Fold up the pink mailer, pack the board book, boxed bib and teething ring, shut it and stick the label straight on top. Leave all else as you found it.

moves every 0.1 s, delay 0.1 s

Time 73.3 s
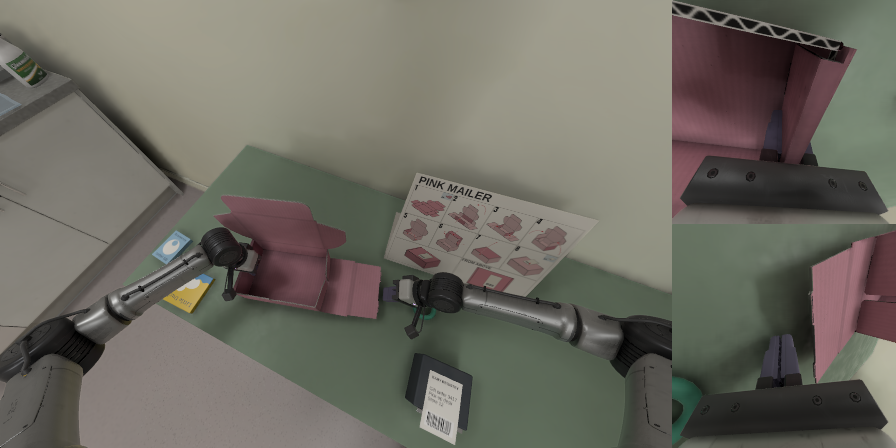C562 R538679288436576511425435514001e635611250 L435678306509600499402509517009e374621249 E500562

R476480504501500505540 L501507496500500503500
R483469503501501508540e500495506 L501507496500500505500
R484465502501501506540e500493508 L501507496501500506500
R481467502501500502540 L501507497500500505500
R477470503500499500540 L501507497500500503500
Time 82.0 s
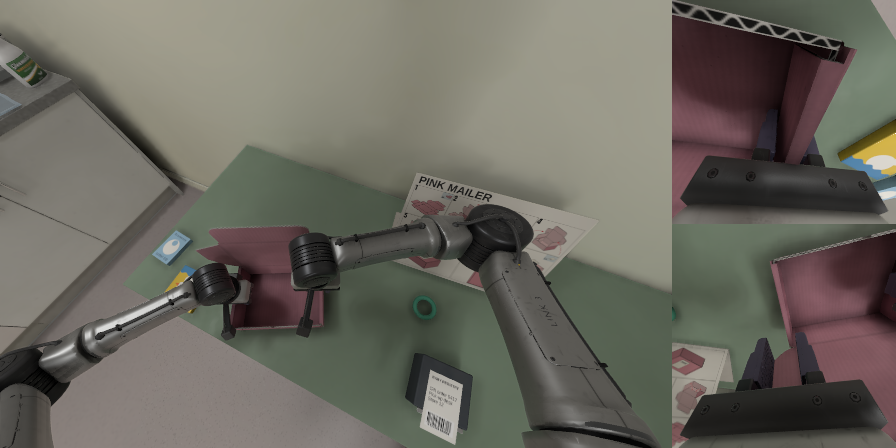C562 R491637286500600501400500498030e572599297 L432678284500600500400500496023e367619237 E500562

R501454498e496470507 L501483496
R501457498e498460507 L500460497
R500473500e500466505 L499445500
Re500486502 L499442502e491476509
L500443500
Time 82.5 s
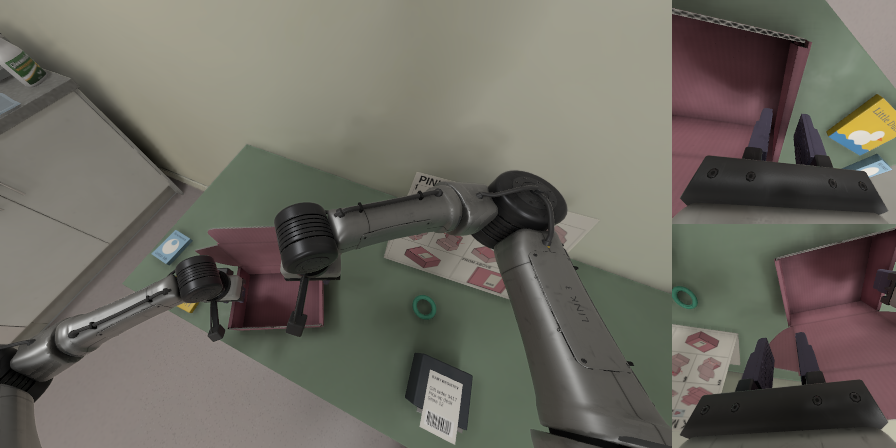C562 R491617285500600501400500498030e571581301 L432660283500600500400500496030e364613238 E500562

R500501499 L500443499
L500443500
R500500501500499500500 L500442501
L500443500e498475516
L500447500e497467516
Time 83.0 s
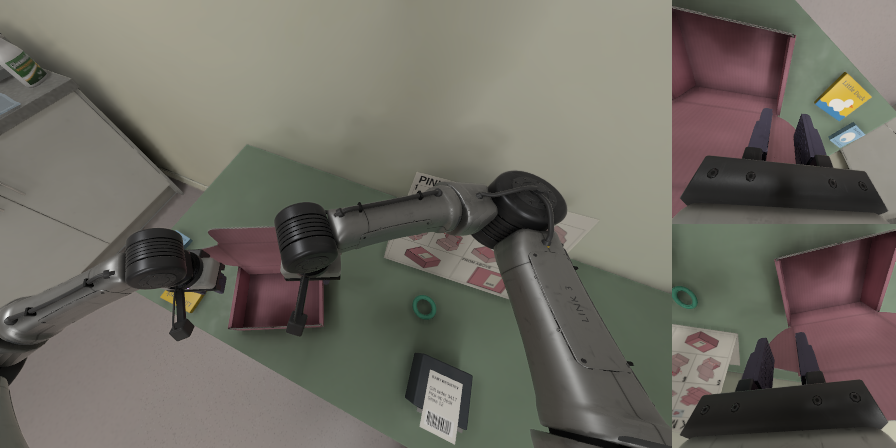C562 R491618285500600500400500497030e571581301 L432630283500600500400500496030e362602244 E500562

L500467500e496476509
L500488500
hold
hold
hold
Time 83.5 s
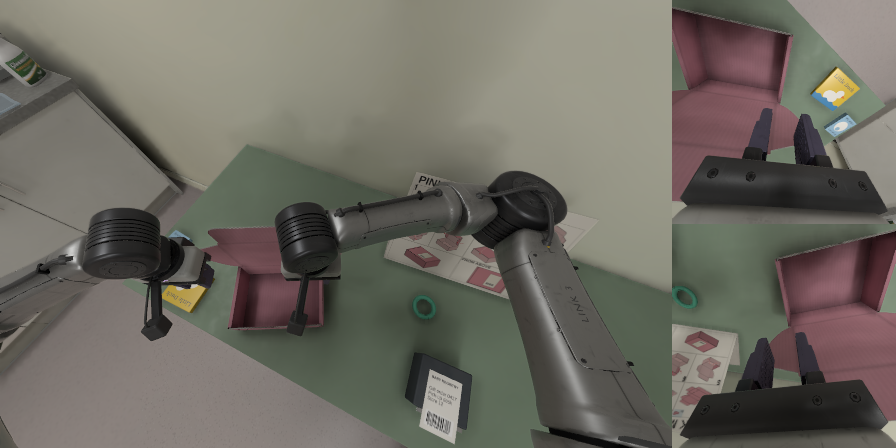C562 R491618285500600500400500497030e571581301 L432619283500600500400500496030e361593249 E500562

hold
R500500501 L500500500
R499499501
R499499501
hold
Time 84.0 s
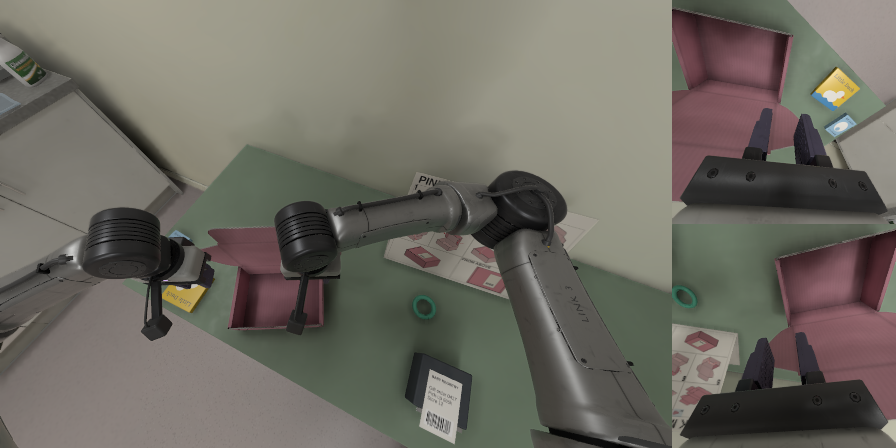C562 R491617286500600500400500497030e571581301 L432619283500600500400500496030e361593248 E500562

hold
B499500501
B494502509
B485507524
B474512541
B466516556
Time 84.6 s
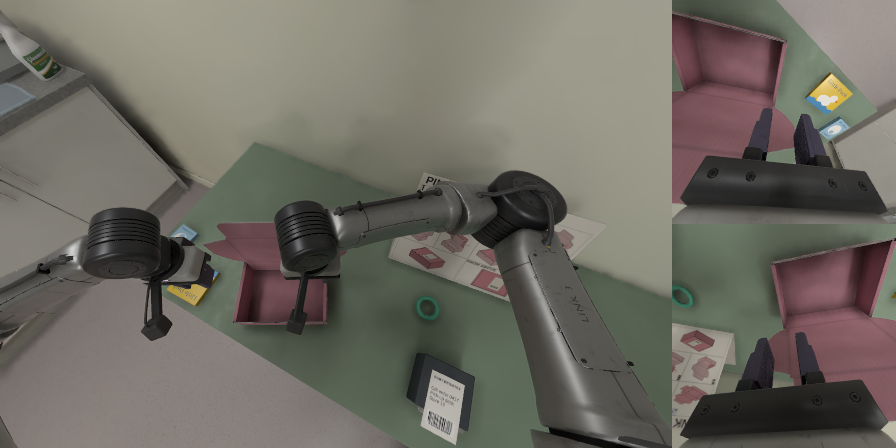C562 R492617286500600501400500497030e573581301 L432619284500600500400500496030e362593251 E500562

B461521565
B460524569
B462525567
B467524561
B475521551
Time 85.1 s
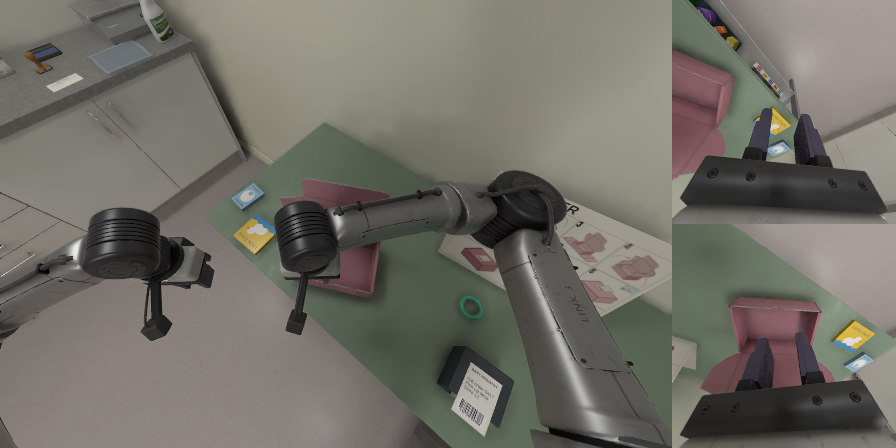C562 R491617286500600500400500497030e575581302 L432619283500600500400500496030e364593254 E500562

B483515536
B492507519
hold
hold
hold
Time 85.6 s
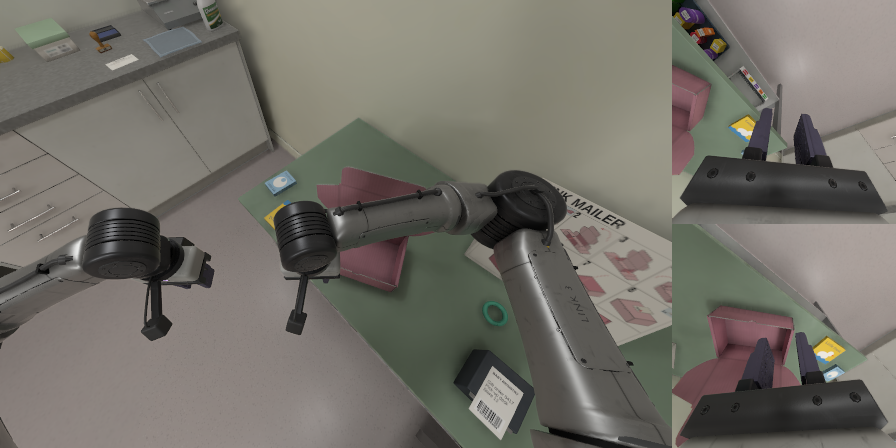C562 R491617286500600500400500497030e571581301 L432619283500600500400500496030e361593248 E500562

hold
hold
hold
hold
hold
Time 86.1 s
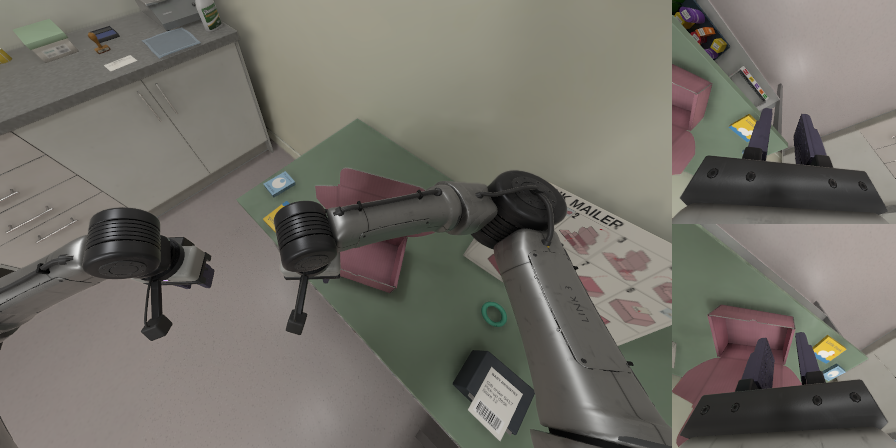C562 R491617286500600500400500497030e571581301 L432619283500600500400500496030e361593248 E500562

hold
R500502500 L500502500
R500508500e500508500 L500508500e500508500
R500516500e500516500 L500516500e500516500
R500522499e500522500 L500522499e500522500
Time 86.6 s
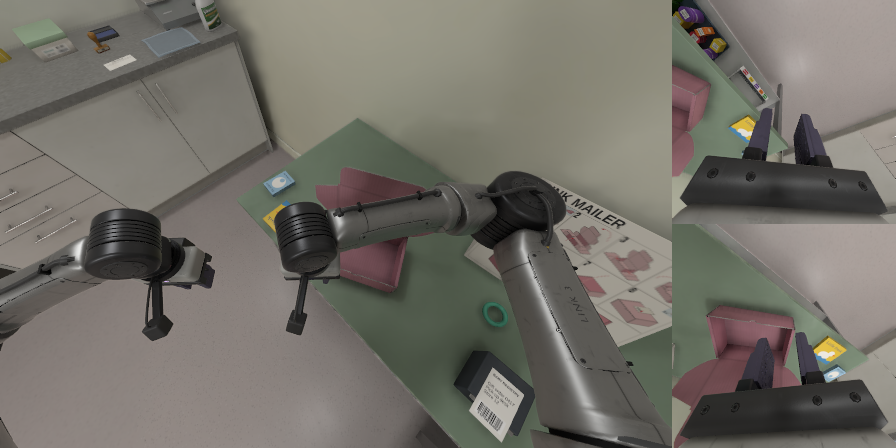C562 R491618286500600500400500497030e571580301 L432619283500600500400500496030e361592248 E500562

R500526500e500525500 L500526500e500523499
R500526500e500525500 L500526500e500524499
R500524500e500523500 L500523500e500523500
R500522500e500522500 L500522500e500522500
R500521500e500521500 L500521500e500522500
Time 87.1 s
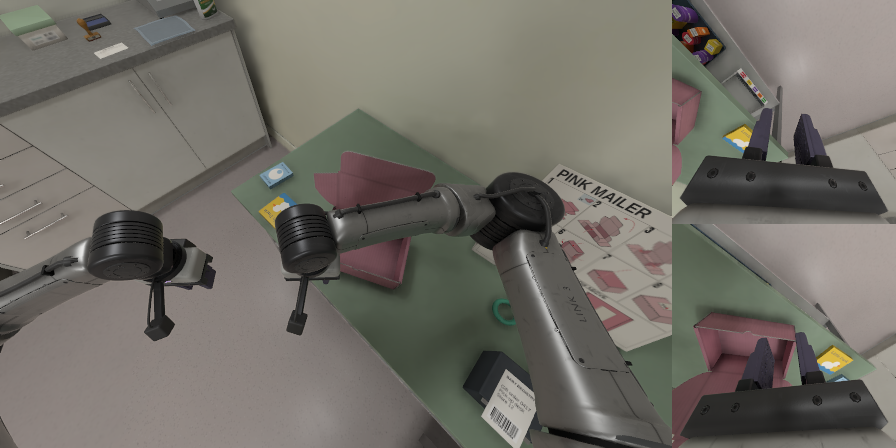C562 R491619286500600500400500497030e571580301 L432620283500600500400500496030e361592248 E500562

R500521500e500521500 L500521500e500521500
R500521500e500521500 L500521500e500521500
R500518500e500520500 L500519500e500520501
R500512500e500515500 L500512500e500517502
hold
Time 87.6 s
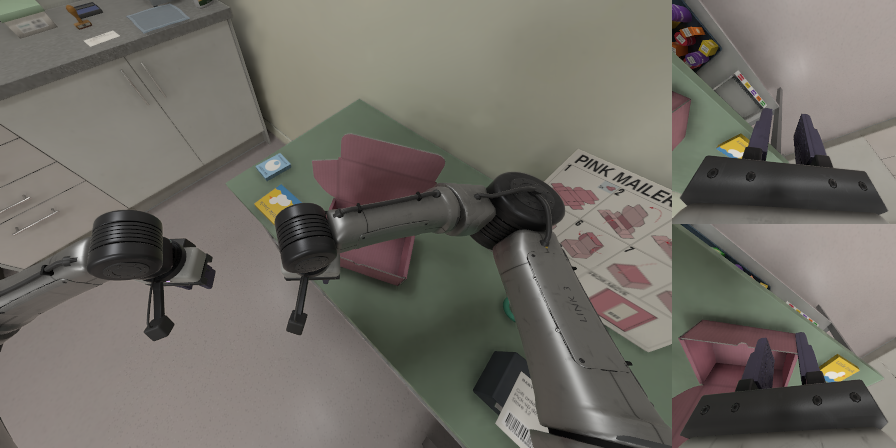C562 R491618286500600500400500497030e571580301 L432620283500600500400500496030e361592248 E500562

L500500501
R500500501
hold
hold
R491508519500489500540 L501505516500513500540
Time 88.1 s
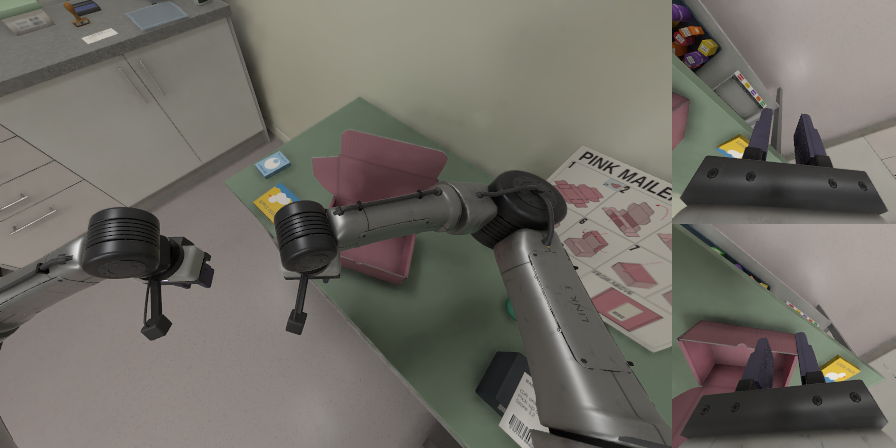C562 R491617286500600500400500497030e571581301 L432618283500600500400500496030e361593249 E500562

R482516538500479500540 L503509533500527500540e510503517
R478519548500475500540 L503510542500532500540e512501521
R478519549500474500540 L503510542501532500540e512501520
R478520547500474500540 L503511540501532500540
R479520546501474500540 L503511540500533500540
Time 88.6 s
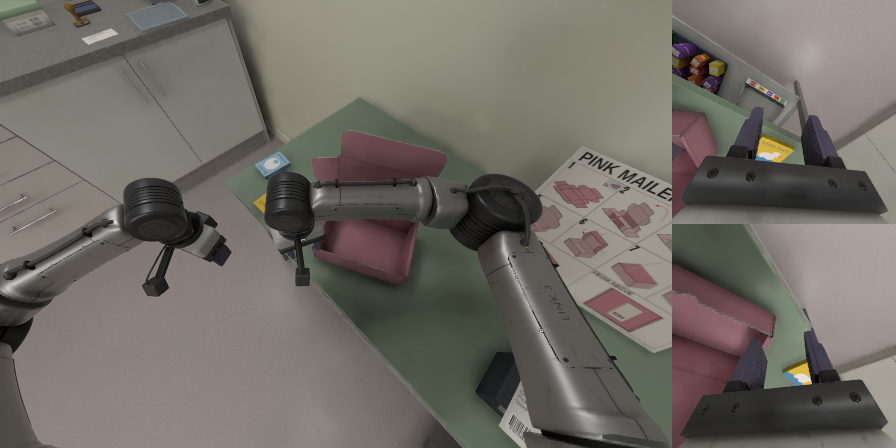C562 R482626306500600500409500460052e564583302 L433623301500600499410500543053e366594256 E500562

R481521547501477500536 L503510541500533500534
R483521548501480501500 L503510541501532500500
R488523548501485501500 L503510541501532500500
R492524544501490500500 L503511540501532500500
R496516528 L503511540501532499500
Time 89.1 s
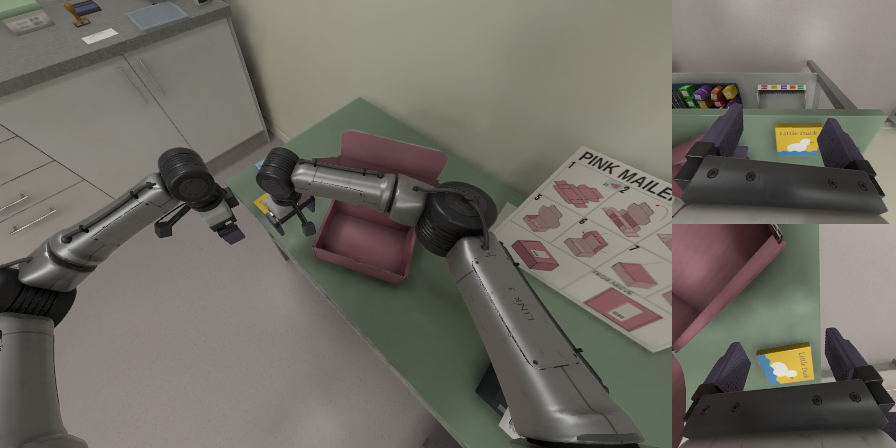C562 R473637331500600500428500430093e550586301 L435629323500600499450501586092e375597267 E500562

L503510541501532500500
R500501501 L503510541501532500500
L504510540501532500500
L503510540501532500500
L503510541501533500500
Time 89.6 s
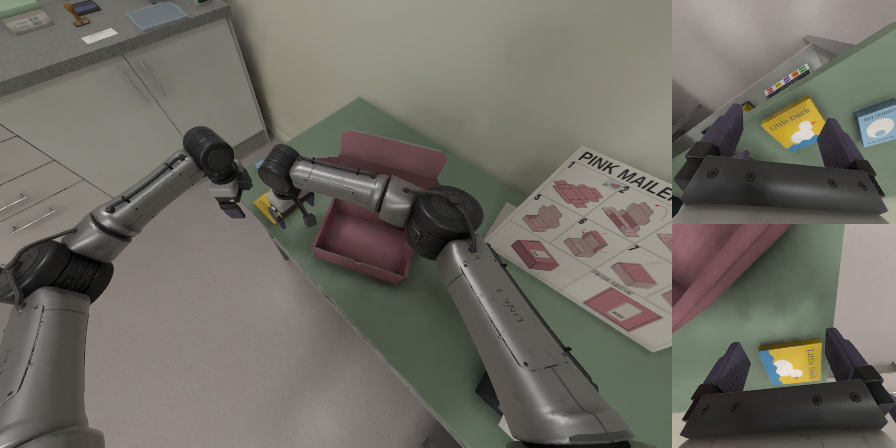C562 R473640336500600501430500429093e546588300 L436635344500600499506501600092e386597278 E500562

L502510541501533500500
L503510541501532500500
L503510541501532500500
L503509538501530500500
L502506524501519500500
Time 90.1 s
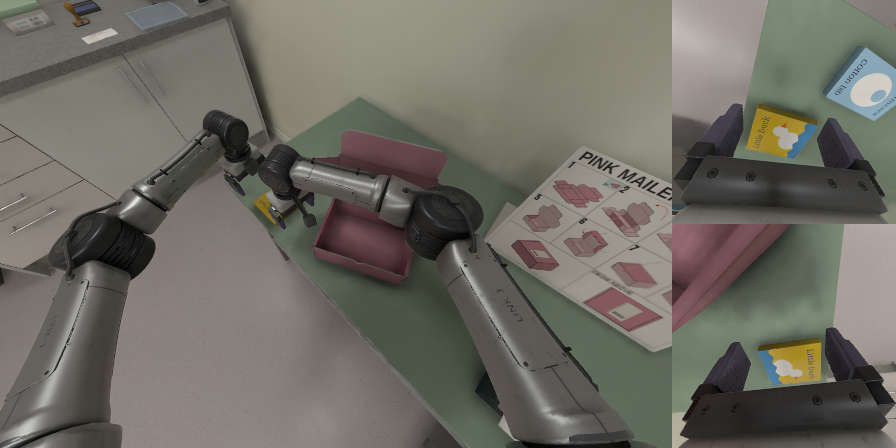C562 R473640336500600501430501429093e546588300 L438640365500600499562500579092e402595290 E500562

hold
hold
hold
R497511503500500500492 L503516498500500500492
R496522505e490508497 L507531497
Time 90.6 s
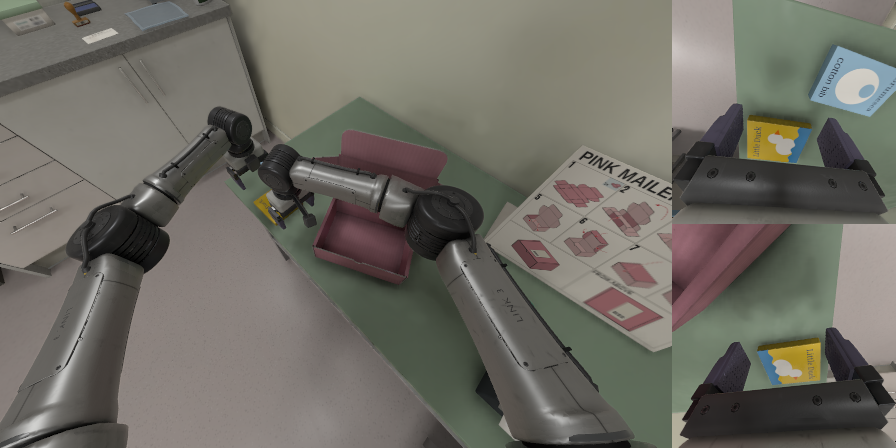C562 R472640336500600501430500429093e546588300 L438641369500600500570500572092e409593293 E500562

R495528504 L507535495e504514497
R495525503 L505527494
R495522504500500500492 L504515495500500500492
R496518504 L504505496
R496510504500500500497 L505500496
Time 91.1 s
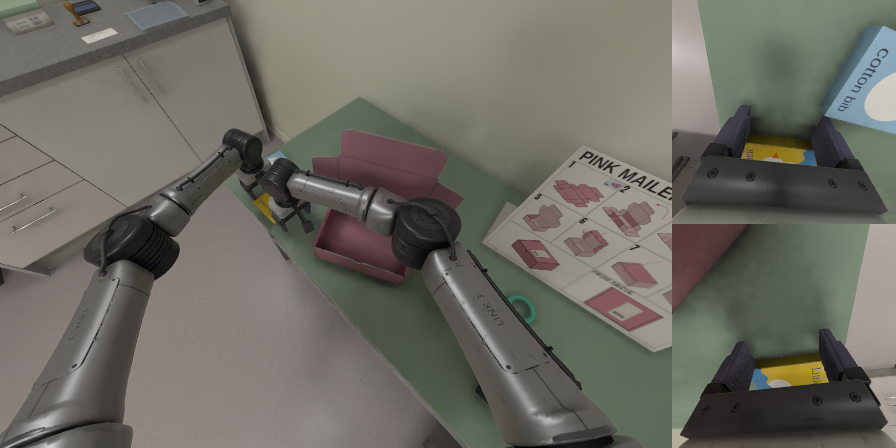C562 R470653338500600500430500429079e540593298 L441655367500600500570500571076e410600292 E500562

R496504505 L505500495
R495500505 L503500496
R494500505
R495500505 L504500498
L506500497
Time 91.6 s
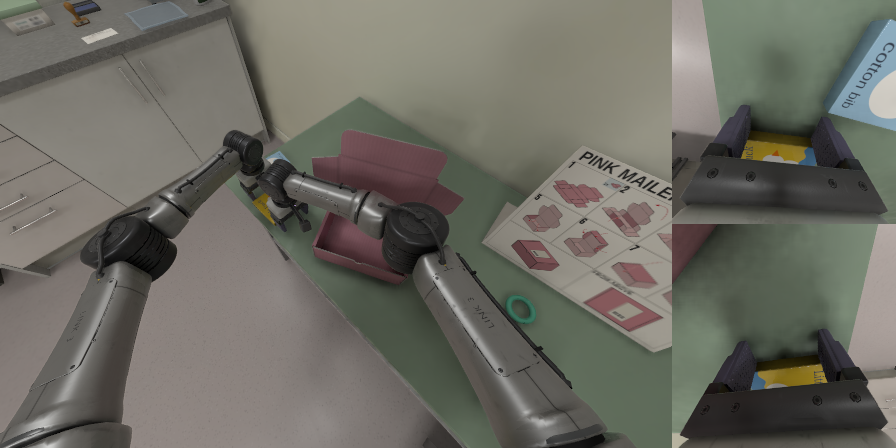C562 R468655340501600499430500428076e535595296 L441655366499600500569500572076e409600291 E500562

hold
hold
R499482502501500501500 L508482495
R501465500 L509466492499500499500
R505461497501498501500 L512462488499499499500
R510467492501496501500e524482509 L516469481499497498500
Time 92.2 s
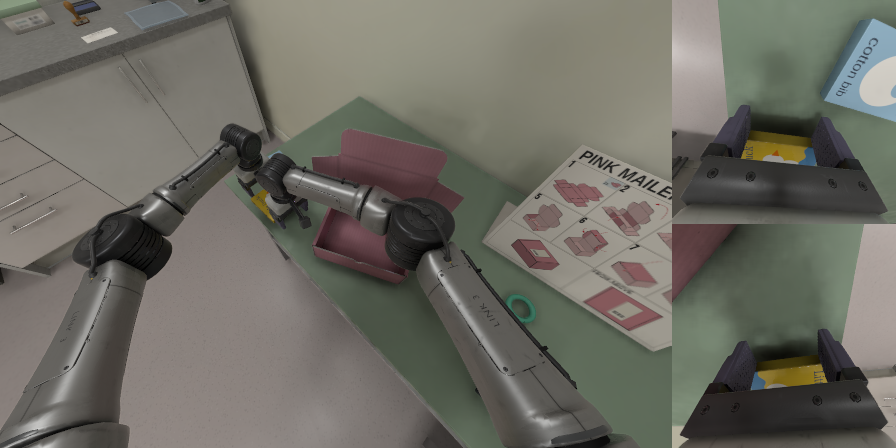C562 R469648339501600500431500428076e538592298 L442648365499600501569500572076e407597291 E500562

R514473486501495501500e528483508 L519474475499496498500
R515475484500495501500 L520477472498496498500
R515475484500495501500 L520477473498496498500
R514476485500495501500 L520477474499496498500
R515476485500495501500 L520477474499496498500
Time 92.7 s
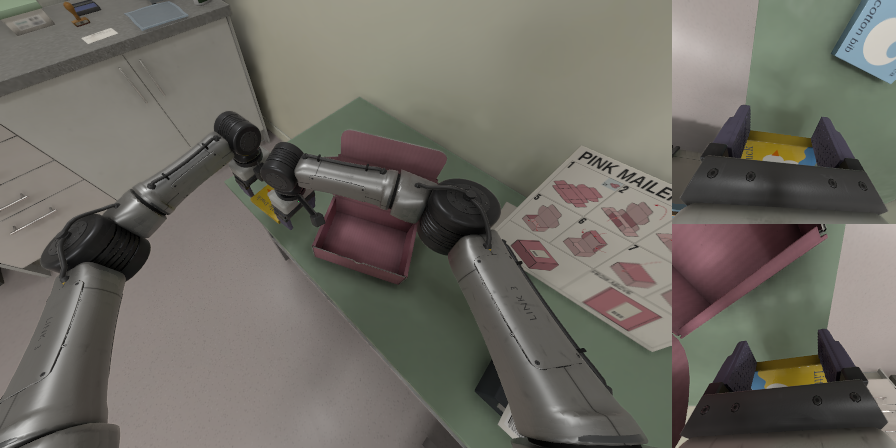C562 R477634331501600500437501422076e552585301 L448634355499600501562500578076e400594289 E500562

R516476484500494501500 L521478473499495498500
R518479485500494502500 L524479474499495498500e497494500
R521481486500494502500 L526482475499495498500
R524486488500495501500 L530486477499496498500
R527491490500495501500e530494497 L534491479499496498500e509495506
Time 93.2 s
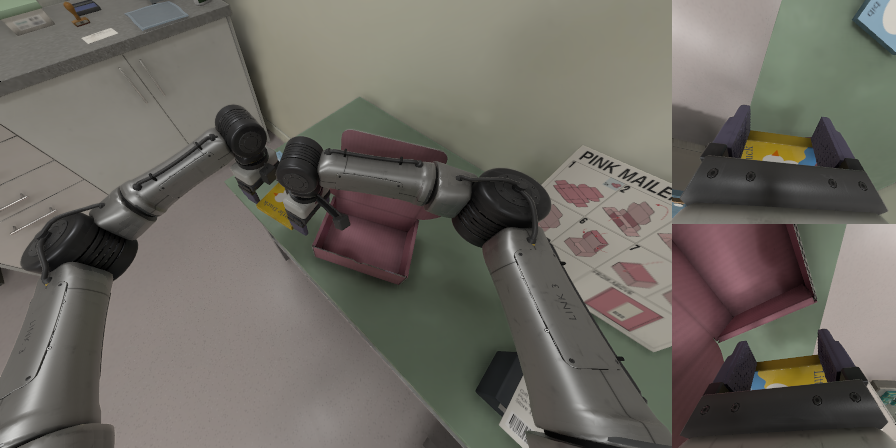C562 R488623322501600501446501416076e567580302 L456623343498600500553501585076e398591288 E500562

R530497492500495501500e533496495 L537497482499496498500e512492508
R531500494500496501500 L538501484500496498500e516495509
R531503495500496501500 L538503486500497498500
R530504496500496501500 L538504487499497498500
R531505496500496501500 L539505487499497498500
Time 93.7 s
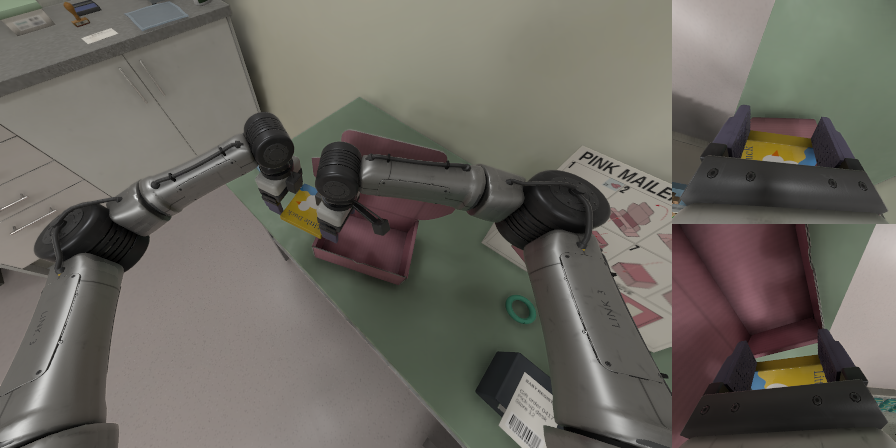C562 R505622318501600501454501411076e584579299 L472622335498600500546500589076e404589292 E500562

R530504496500496502500 L539505487500497498500
R530505496500496501500 L538505487500497497500
R530505496500496501500 L538505487500497497500
R530505496500496501500 L539505487500497498500
R530504496500496502500 L539504487500497498500
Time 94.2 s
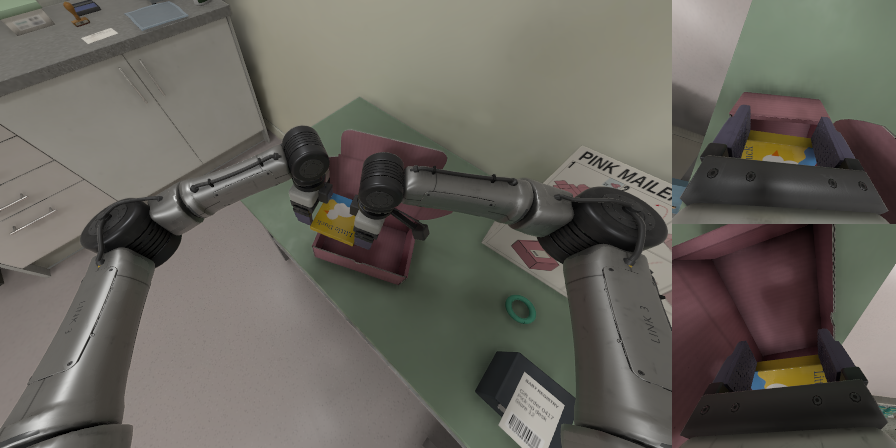C562 R523626315501600501461501408076e601580293 L488625330499600500539501592076e416592296 E500562

R530504496499496502500 L539504487500497498500
R528504497499496501500e525498484 L537504488500497498500
R516503498 L526502491
hold
hold
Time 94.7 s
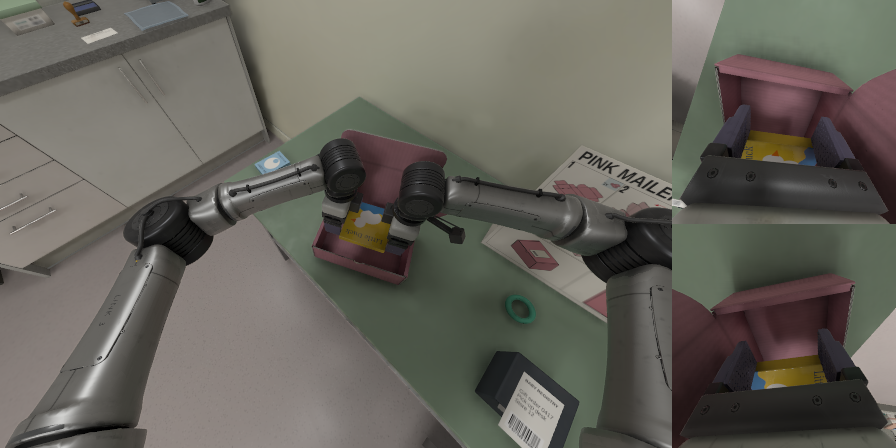C562 R539628313501600500467501406076e615581284 L504628325498600500532501595076e428594298 E500562

hold
L507499497500501497500
hold
hold
hold
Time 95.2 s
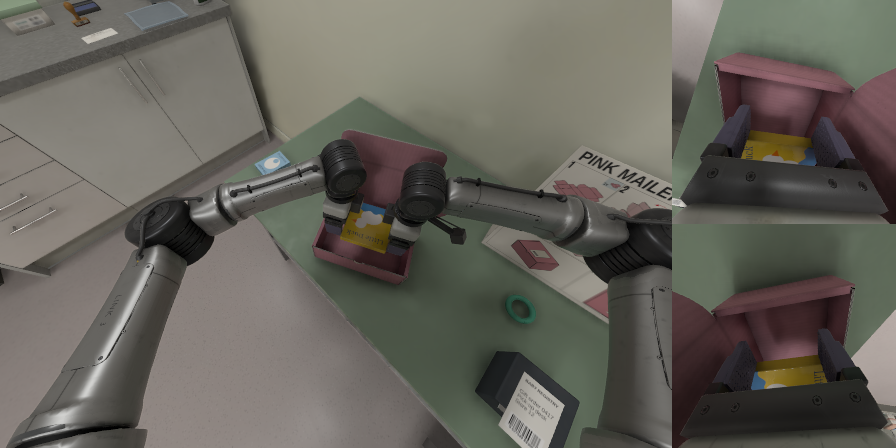C562 R539628313501600500467501406076e615581284 L504628325499600500532501595076e428595298 E500562

R495515502 L506515497
R496532502500499502500 L506531496500500498500
R496540500 L506540495
R495538500 L506538496
R495535502 L506535497
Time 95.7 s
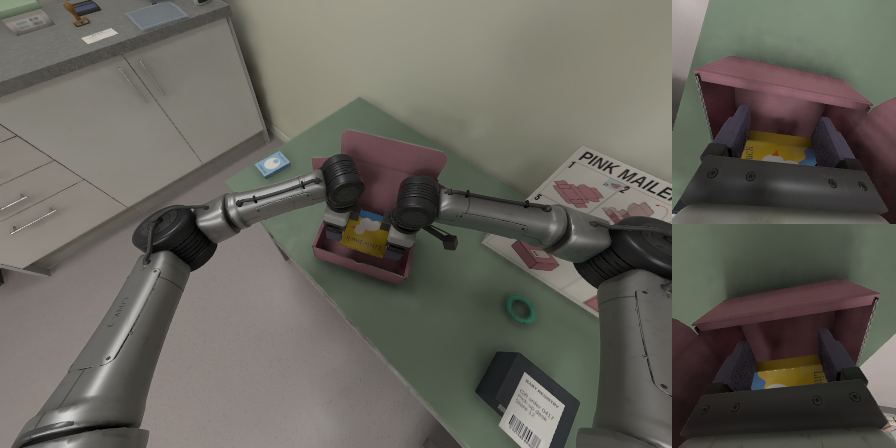C562 R539639313501600500468500405076e615586283 L504639325498600499531501595076e428600297 E500562

R495530502 L507529498
R495522502 L507522497
R495515501 L507515497
R495507501 L507508497
R496502501 L506502498
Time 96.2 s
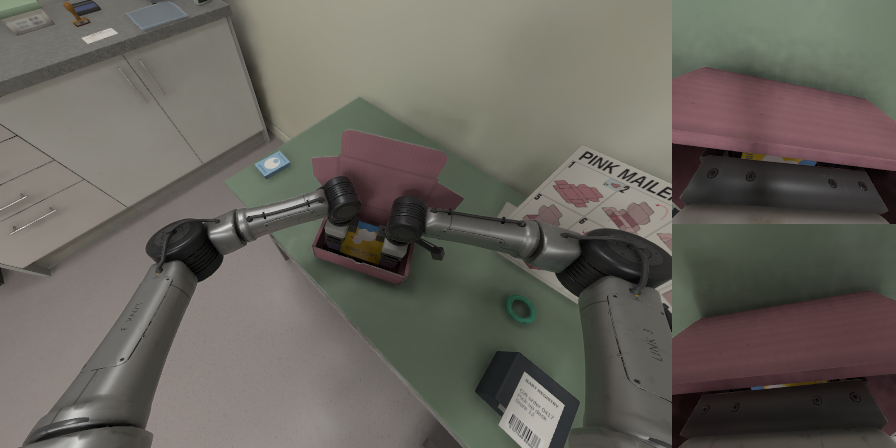C562 R539654313501600500468500405076e614594283 L504653325498600499531501595076e429607294 E500562

R499500500 L503499499
R503498499 L499496500
R503484499e504489500 L498481500
R502468500e504481502 L498465501
R501461501e504479502 L500456502e497476508
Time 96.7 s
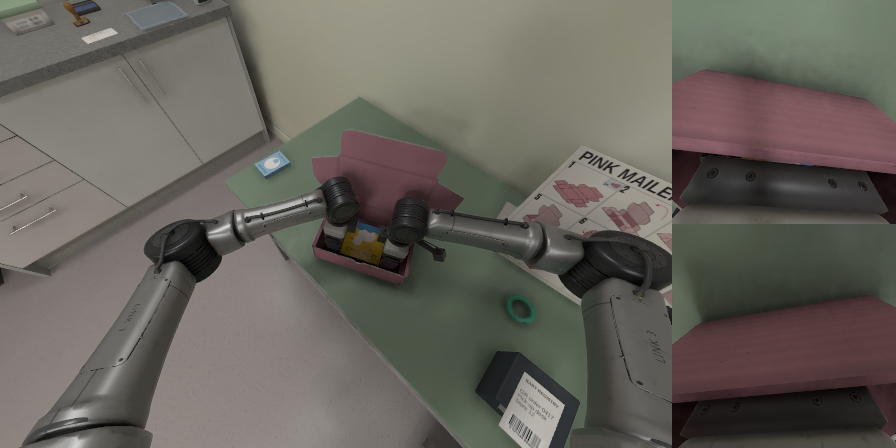C562 R540652312500600500468500405076e615593282 L503651325500600499532501595076e428606294 E500562

R501461500 L500455500
R500461499 L500457494
R500463498 L500460487e495474506
R500469490 L500465479e494471506
R500476482 L499471474e492473504
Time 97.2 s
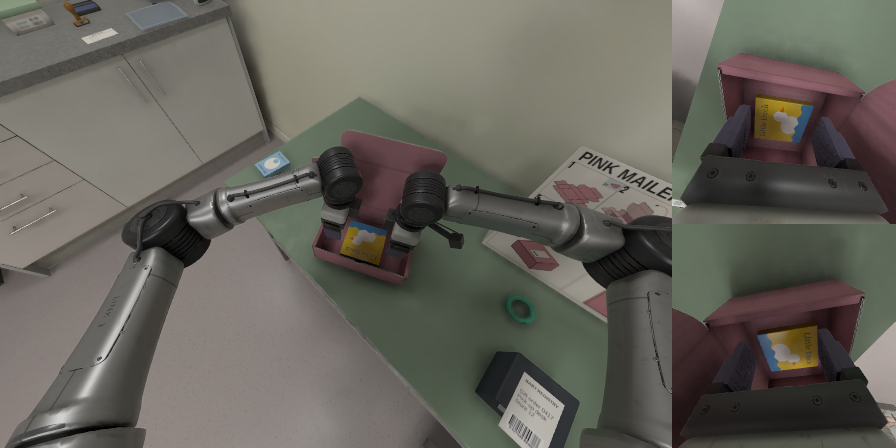C562 R540631312499600500468500405076e617582283 L503628322500600500532500595076e426594298 E500562

R500480476 L499484480e494483502
R500482477
R500488486
hold
hold
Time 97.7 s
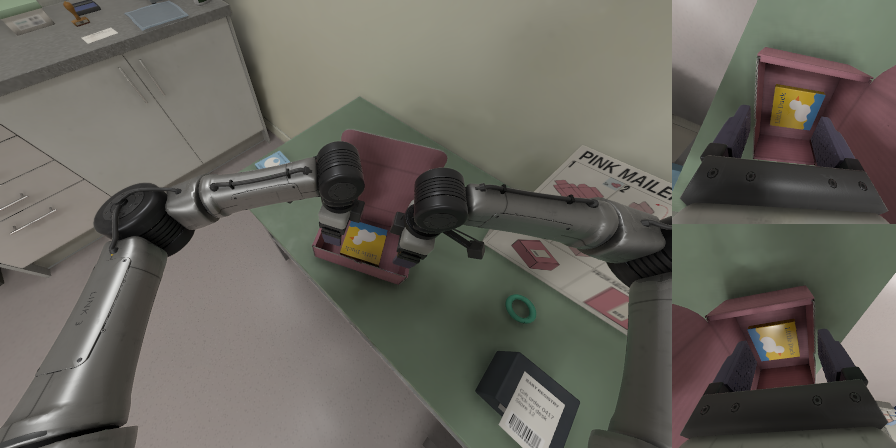C562 R540620302499600500468500405076e619577281 L503620315500600500532500595076e424586299 E500562

L500500500
B500500499
B500500491
B500500477
B500501461
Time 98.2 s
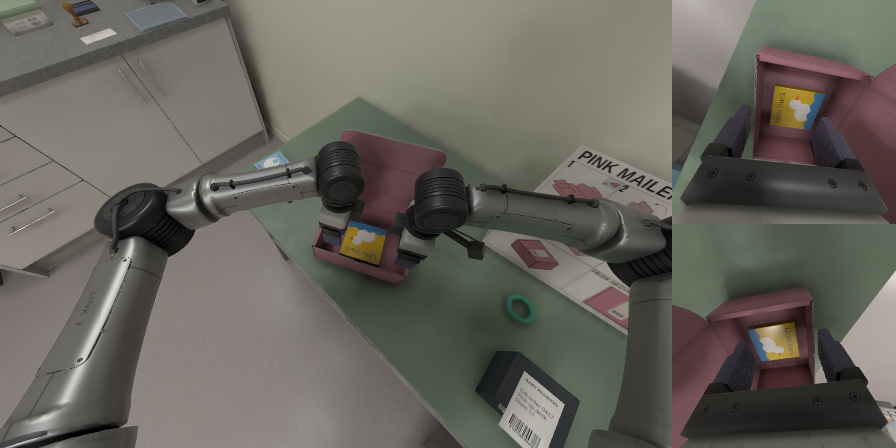C562 R540620302499600500468500405076e620577281 L503620315500600500532500595076e424586299 E500562

B500501447
B499500437
B499500431
B499501430
B499501433
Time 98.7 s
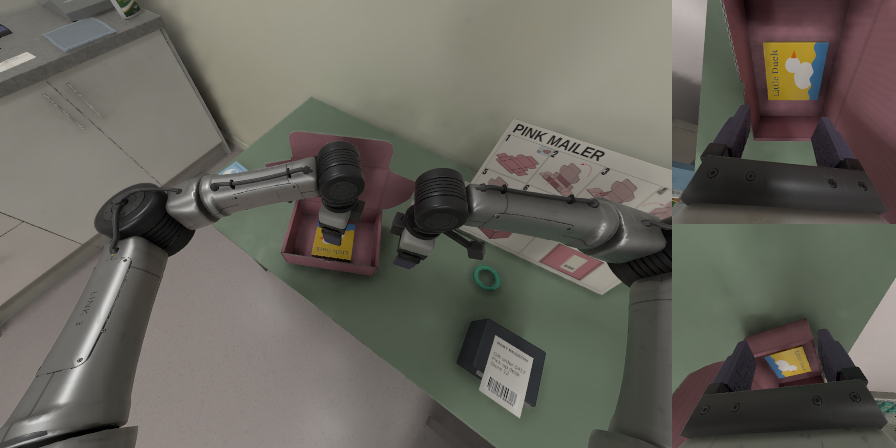C562 R540620302499600500468500405076e619577281 L503620315500600500532500595076e424586299 E500562

B499501441
B499500452
B499500466
B500500482
hold
